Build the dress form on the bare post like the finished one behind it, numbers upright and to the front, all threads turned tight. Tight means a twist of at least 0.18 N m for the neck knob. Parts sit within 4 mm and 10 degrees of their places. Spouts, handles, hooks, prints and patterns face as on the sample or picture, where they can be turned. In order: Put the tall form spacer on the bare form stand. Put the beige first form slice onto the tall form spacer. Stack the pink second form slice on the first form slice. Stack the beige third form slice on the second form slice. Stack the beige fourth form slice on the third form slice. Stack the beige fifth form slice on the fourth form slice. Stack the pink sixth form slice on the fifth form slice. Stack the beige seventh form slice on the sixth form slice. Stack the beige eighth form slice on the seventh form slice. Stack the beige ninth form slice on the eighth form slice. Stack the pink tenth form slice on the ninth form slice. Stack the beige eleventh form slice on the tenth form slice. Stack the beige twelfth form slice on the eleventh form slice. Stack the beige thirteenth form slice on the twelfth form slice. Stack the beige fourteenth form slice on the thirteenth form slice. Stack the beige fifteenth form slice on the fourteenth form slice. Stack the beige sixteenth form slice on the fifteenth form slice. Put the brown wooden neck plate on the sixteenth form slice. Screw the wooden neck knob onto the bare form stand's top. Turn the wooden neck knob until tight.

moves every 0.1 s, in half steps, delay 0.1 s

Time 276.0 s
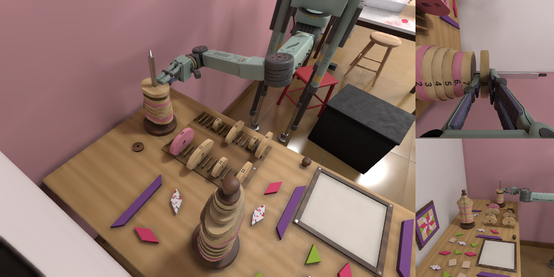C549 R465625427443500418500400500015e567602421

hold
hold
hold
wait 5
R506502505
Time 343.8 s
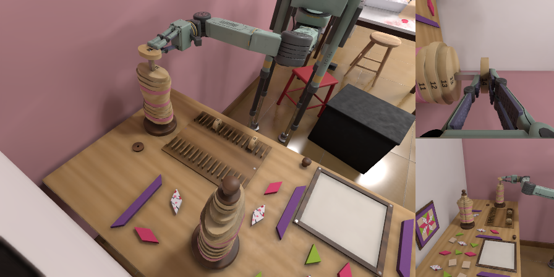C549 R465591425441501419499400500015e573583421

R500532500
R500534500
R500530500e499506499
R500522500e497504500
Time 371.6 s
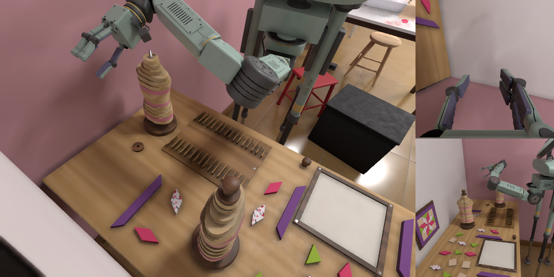C549 R435577376447542426476409466062e531575362

R510596512529500478500e507510493
R512610514534500475500e507512493
R512618514539500473500e507512493
R513624515544500470500e507520490
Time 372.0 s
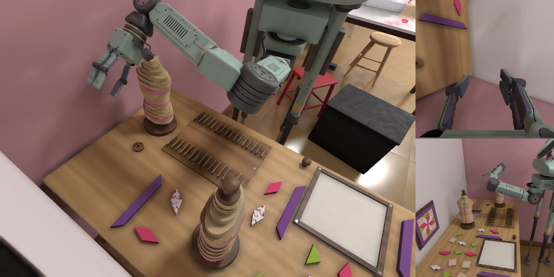C549 R437598379456564437463423448062e532578361

R515626516546500469500e498544487
R513630518546500469500e491568486
R512628519546500469500e487582488
R513620518544500470500e488576492
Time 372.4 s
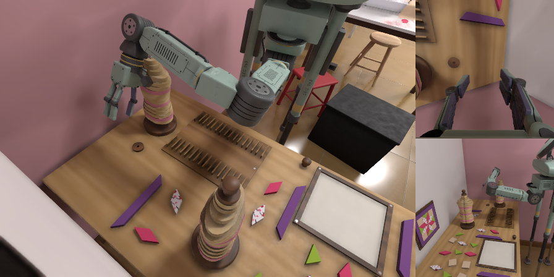C549 R440625382473588461449453428062e532586358

R515616516541500470500
R512606514536500473500
R509596514532500478500
R509580511526500483500
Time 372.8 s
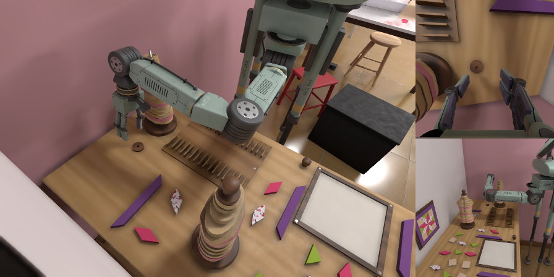C549 R443648385492599488443485419062e529602357

R506562508521500487500
R504542504e497524503
R501524501e500504500
R500508500500500500500e501496499
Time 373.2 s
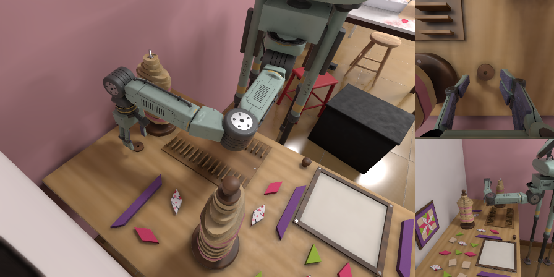C549 R444659387500600500442500418062e528611358

Re500502500
R499498499
hold
hold
hold
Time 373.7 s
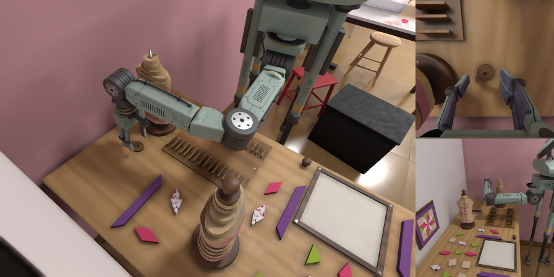C549 R444660387500600500442500418062e528611358

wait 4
R501500501
hold
hold
hold
R499510499500500500496
R500520497500500500492
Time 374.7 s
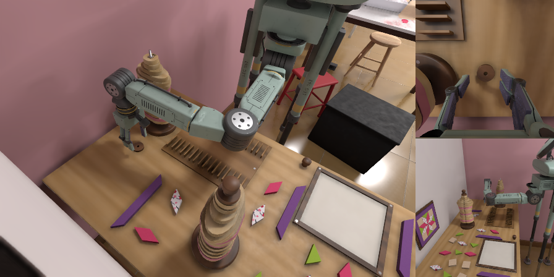C549 R444660387500600500442500418062e529611358

R500528497
R500526500
R500524500
R500520500
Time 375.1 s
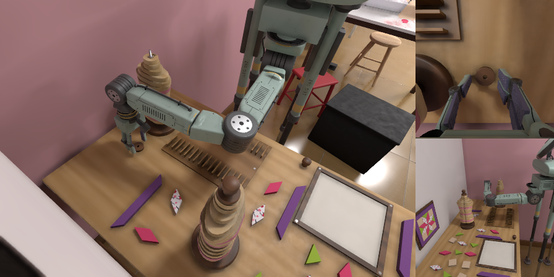C549 R444665387500600500442500418054e529614358

R500516500
R500510500
hold
hold
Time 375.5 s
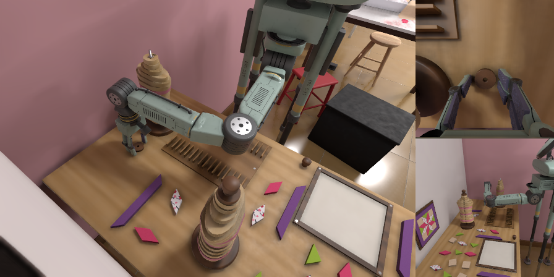C549 R444668387500600500442500418054e529616358

R500500500500500500480
hold
R500502500
hold
hold
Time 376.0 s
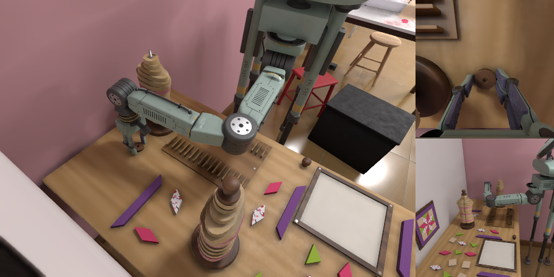C549 R444668387500600500442500418043e529616358

hold
hold
hold
R500502500500500500490
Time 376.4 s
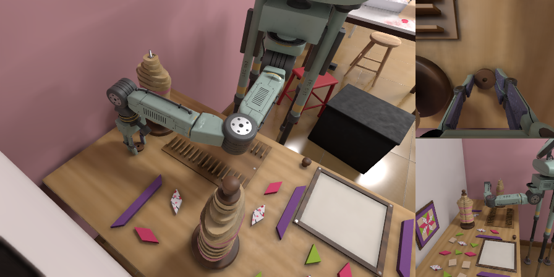C549 R444668387500600500442500418042e529616358

hold
hold
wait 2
R500496500e500492500
R500486500e500480500
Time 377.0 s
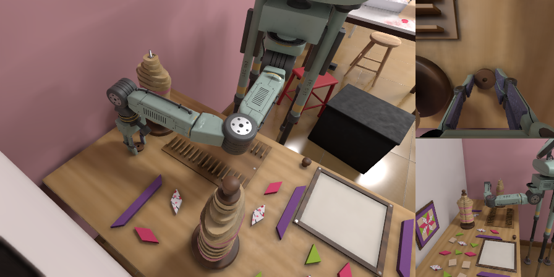C549 R444668387500600500442500418042e529616358

R500474500e500470500
R500474500e500476500
Re501482499
R500496500
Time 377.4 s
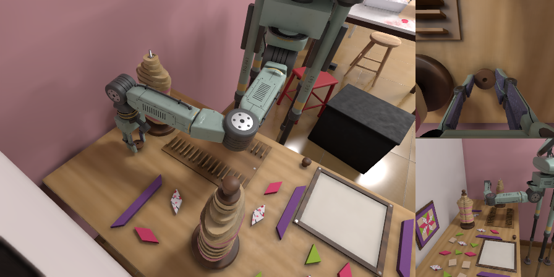C549 R444664387500600500442500418042e529611358

hold
hold
hold
R500492500
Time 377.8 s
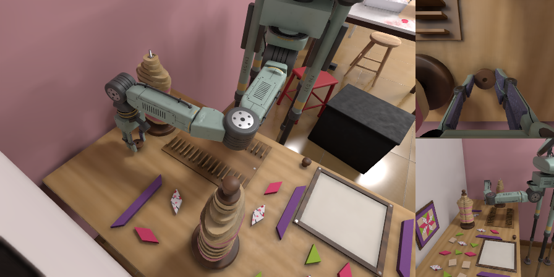C549 R444663387500600500442500418042e529610358

R500480500
R499466501
R500452500
R503432500
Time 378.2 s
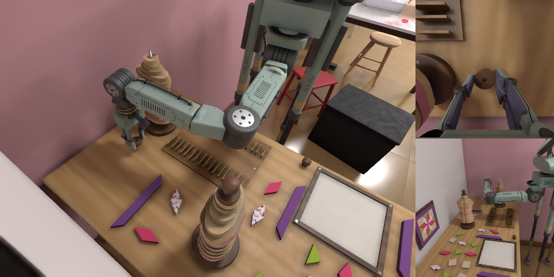C549 R444659387500600500442500418042e529609358

R506416500
R507396501e501422499
R509388503e507390501
R510374501e509378508
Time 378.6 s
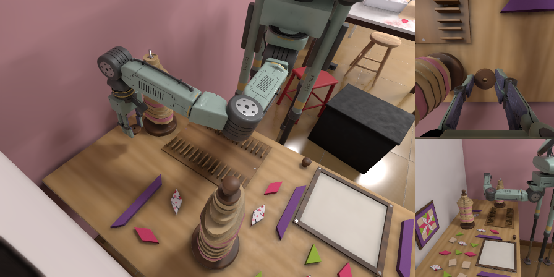C549 R445640387500600500442500418042e529600358

R513374501e513384515
R513368501e511396521
R514372502e508422521
R513372501e502436524
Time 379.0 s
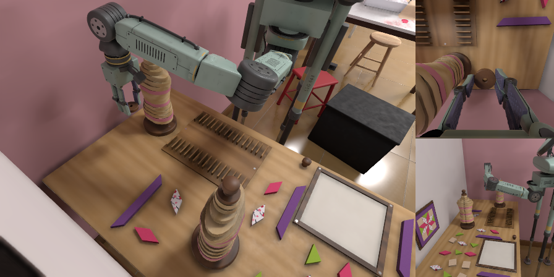C549 R447614387500600500442500418042e531576360

R513376501e497440527
R511386502e495446528
R511394502e495450528
R511412500e495458526
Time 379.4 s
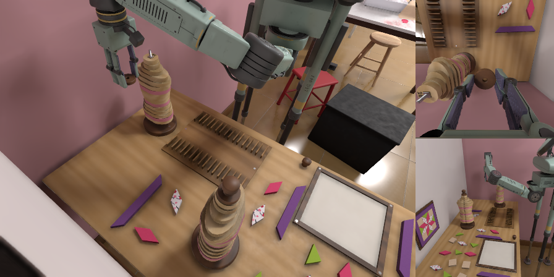C549 R450589388500600500442500419042e531563365

R508430500e495466523
R504456501
R503476500
R501492499
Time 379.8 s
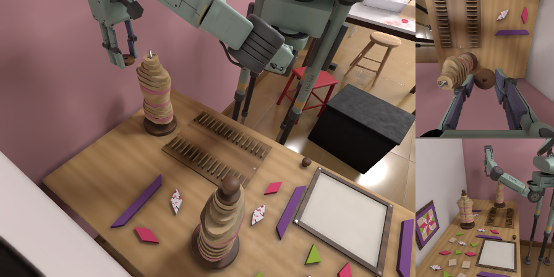C549 R452576388500600500442500419042e530556370

hold
hold
hold
B495499500
B484497500
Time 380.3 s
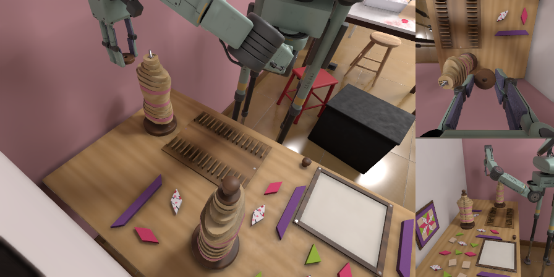C549 R452575388500600500442500418042e530555370

B468495501
B454493501
B445491501
B444490500
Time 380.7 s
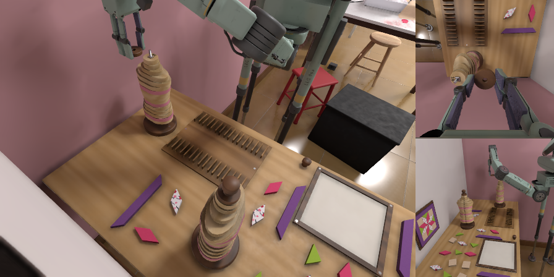C549 R456575401500600500442500418042e533556381

B451491501
B464494501
B480497501
hold
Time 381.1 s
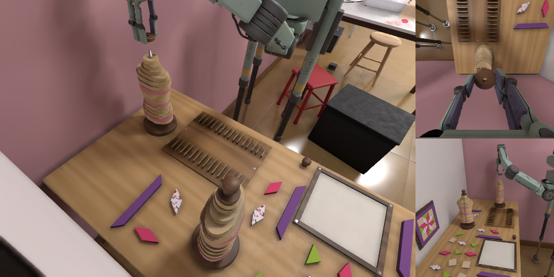C549 R461575419500600500442500418042e539555401

hold
hold
hold
hold
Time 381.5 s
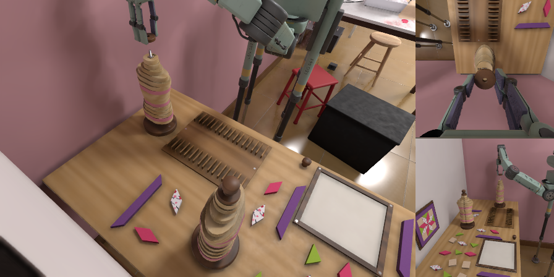C549 R461576419500600500443500418042e539556402

hold
hold
hold
R499512501
R499524501
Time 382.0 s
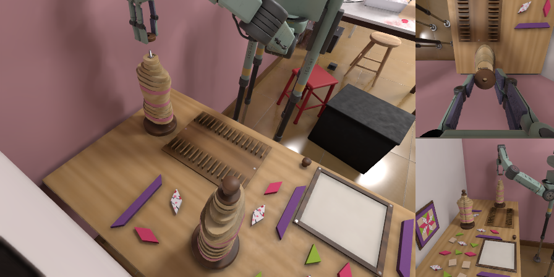C549 R461575419500600500442500418042e539555402

R499530501
R500530503
R499524504
R499516501
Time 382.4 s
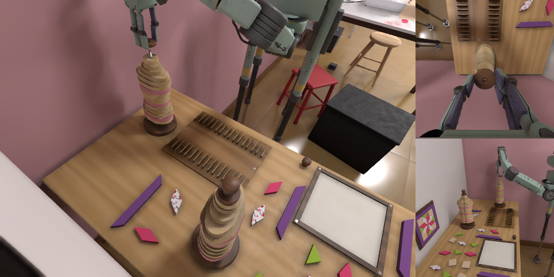C549 R461581420500600500443500418042e540558400

hold
R500502500
hold
hold
hold
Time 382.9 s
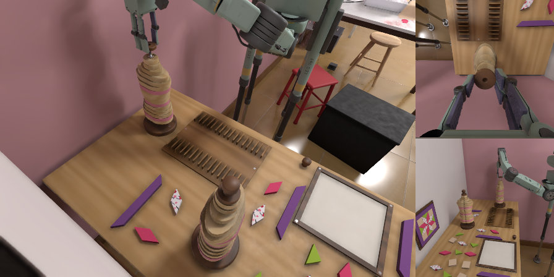C549 R460583420500600500442500418042e540559399

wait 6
R498504496
R498508496
R498512496
R500514497
R500514500
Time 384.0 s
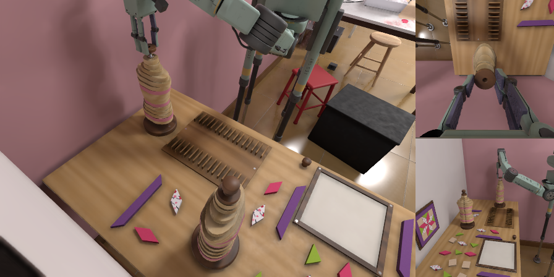C549 R460585419500600500442500418042e540560399

R500518500
R500520500e505504494
R500522500e505504494
R500516500
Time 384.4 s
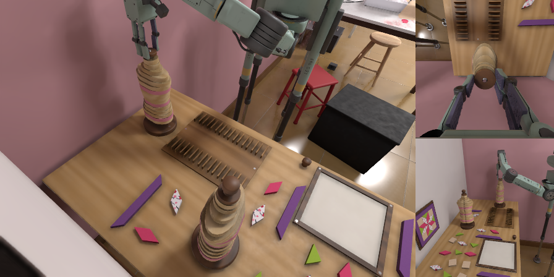C549 R460588419500600500442500418042e541562398

R499510499
hold
R500502500
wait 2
R500502500500502500510
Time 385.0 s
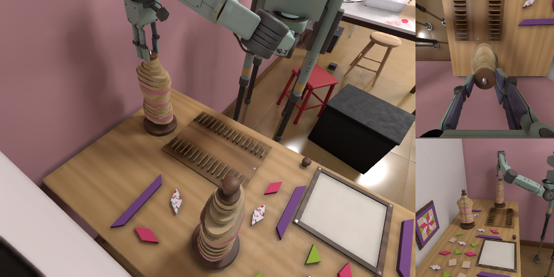C549 R460590419500600500443500418042e541562397

hold
hold
hold
hold
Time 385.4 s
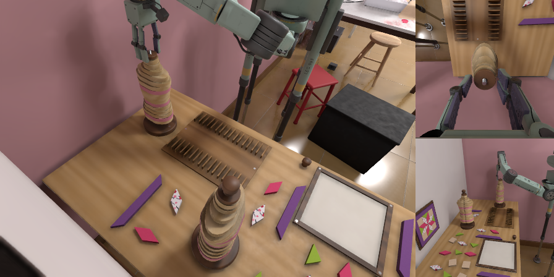C549 R460590419500600500442500419052e541563397

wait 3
R500492500
R500480500
R500466500
R504458498500498500500
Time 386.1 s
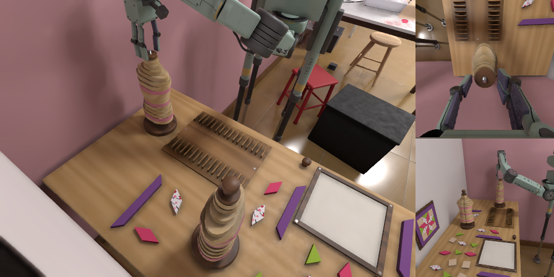C549 R460587419500600500442500419052e541562398

R521466492500494500500
R543480486500488500500e539486487
R567500478500482500500e564494472
R583512473500476500500e585502465
